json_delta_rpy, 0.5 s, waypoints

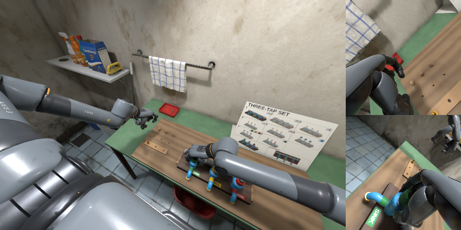R 410 71 107, 1 0 -100, -1 100 0, 36, tips 17 20 124, 26 74 125, 6 72 124, -13 41 57. L 456 385 181, 1 0 -100, -99 16 -1, 22, tips 18 -20 108, 26 -73 109, 6 -44 75, -13 -40 66. Base. Camera 122 40 703, 63 35 -69, 48 -88 0

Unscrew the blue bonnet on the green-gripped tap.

{"right": {"position": {"x": 0.2, "y": 2.3, "z": 1.9}, "rotation": {"roll": -0.3, "pitch": -0.3, "yaw": 53.7}, "grip": 0.22, "thumb": {"thumb_x": -0.3, "thumb_y": 5.0, "thumb_z": -1.0}, "index": {"index_x": 0.0, "index_y": -5.3, "index_z": -0.9}, "middle": {"middle_x": 0.0, "middle_y": -2.5, "middle_z": -1.0}, "ring": {"ring_x": 0.2, "ring_y": -0.4, "ring_z": 0.3}}, "left": {"position": {"x": 0.3, "y": 0.2, "z": -0.2}, "thumb": {"thumb_x": -0.8, "thumb_y": -0.3, "thumb_z": 0.3}, "index": {"index_x": 0.0, "index_y": 0.4, "index_z": -0.1}, "middle": {"middle_x": 0.0, "middle_y": -0.4, "middle_z": -0.4}, "ring": {"ring_x": -0.1, "ring_y": 0.0, "ring_z": 0.1}}, "base": {"forward": 0.0, "left": 0.0, "turn_left": 0.1}}
